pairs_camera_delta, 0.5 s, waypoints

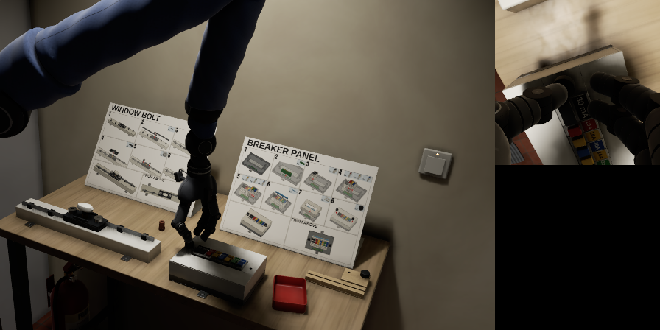R -141 183 1372, -10 91 41, 71 -22 67, 21, tips 0 -22 176, 15 21 179, -15 22 178. Base. Camera 829, 9 -91 -40

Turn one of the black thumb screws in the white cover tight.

position x=-1 y=+0 z=-2 rotation rx=+0.0 ry=+0.7 rz=-0.4 grip=+11 thumb thumb_x=+0 thumb_y=-11 thumb_z=+4 index index_x=+0 index_y=+0 index_z=+0 middle middle_x=+0 middle_y=+0 middle_z=+0 | base forward=+0 left=+0 turn_left=+0.0
